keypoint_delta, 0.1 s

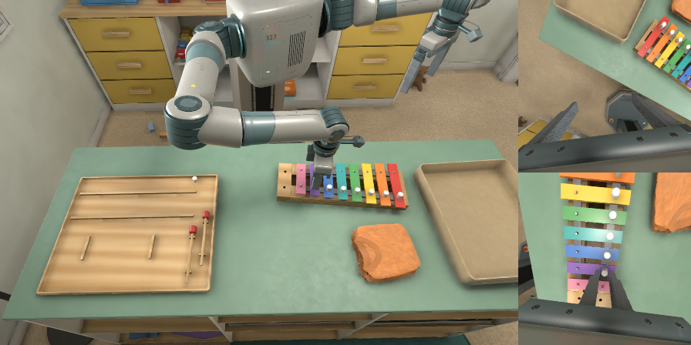R 169 794 514, 0 100 0, -15 0 -99, 22. L 510 632 800, 0 100 -1, -79 0 -61, 128. Base. Camera 1658, -1 82 57, 100 1 0

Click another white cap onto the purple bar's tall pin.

R501497499500500501500500501 L500500500 B500500500
